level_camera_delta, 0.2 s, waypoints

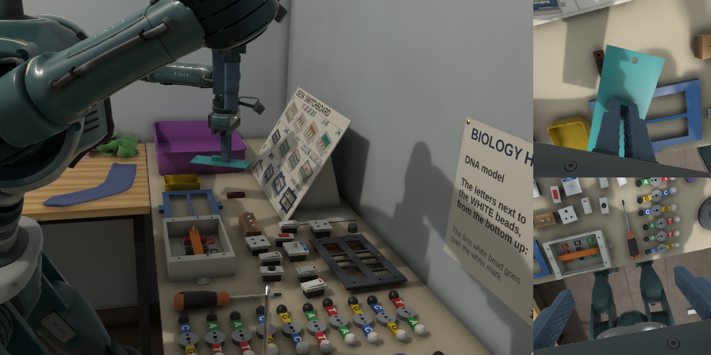R -63 173 844, 0 100 0, 24 0 -97, 110. L -91 430 1292, 1 100 0, -21 0 -98, 7. Base. Camera 562, 1 35 94, 100 -4 0

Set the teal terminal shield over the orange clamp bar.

R500500500 L492501441500524501493
